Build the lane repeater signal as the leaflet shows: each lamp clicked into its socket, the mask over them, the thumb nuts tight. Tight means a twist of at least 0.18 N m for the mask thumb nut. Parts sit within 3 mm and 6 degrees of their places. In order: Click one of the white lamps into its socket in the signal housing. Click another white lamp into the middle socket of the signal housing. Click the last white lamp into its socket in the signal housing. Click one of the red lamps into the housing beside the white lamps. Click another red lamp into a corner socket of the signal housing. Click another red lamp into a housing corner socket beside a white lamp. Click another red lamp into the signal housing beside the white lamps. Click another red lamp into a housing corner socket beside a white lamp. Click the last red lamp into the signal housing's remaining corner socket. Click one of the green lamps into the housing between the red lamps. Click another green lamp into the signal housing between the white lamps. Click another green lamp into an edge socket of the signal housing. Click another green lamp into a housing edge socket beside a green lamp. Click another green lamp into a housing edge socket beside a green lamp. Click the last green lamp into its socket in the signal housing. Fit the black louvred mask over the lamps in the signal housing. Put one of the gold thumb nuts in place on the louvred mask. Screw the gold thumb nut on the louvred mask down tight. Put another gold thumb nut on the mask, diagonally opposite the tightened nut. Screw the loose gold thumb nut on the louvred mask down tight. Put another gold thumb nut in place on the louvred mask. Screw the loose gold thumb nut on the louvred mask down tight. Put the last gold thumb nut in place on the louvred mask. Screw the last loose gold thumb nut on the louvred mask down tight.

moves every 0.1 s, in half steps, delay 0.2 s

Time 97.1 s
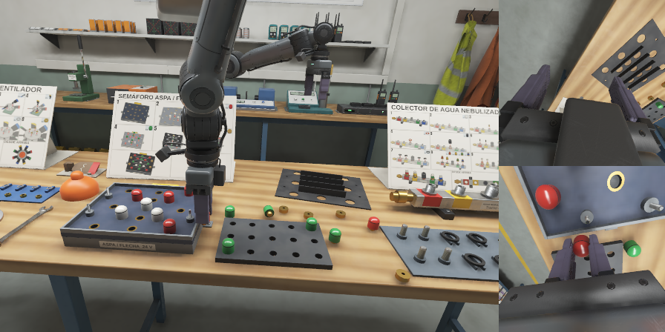C522 R476580380500600500505500600024e501442355 L563533515500600500530500405094e484508545

R463484498500476500500
R463490498500468500500
R463494498500464500500
R457496496500464500500
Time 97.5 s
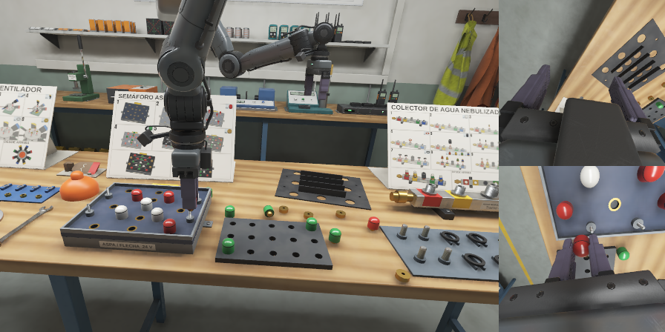C522 R468574379500600500488500599024e501440355 L563533515500600500530500405094e484508545

R454496496500464500500
R451498497500464500500
R448500497500464500500
R446500497500464500500
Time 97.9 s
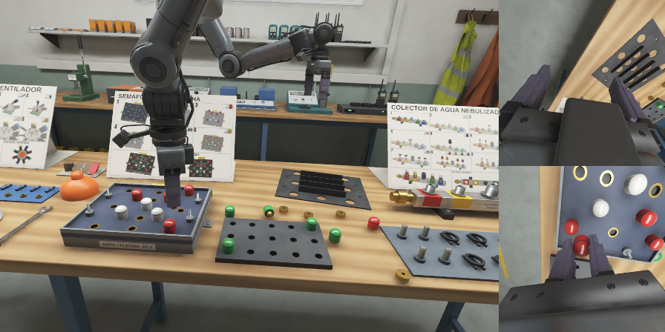C522 R458574379500600500461500592024e498444355 L563533515500600500530500405094e484508545

R444500496500464500500
R445500494500464500500
R447500496500464500500e483538505
R444500496500464500500
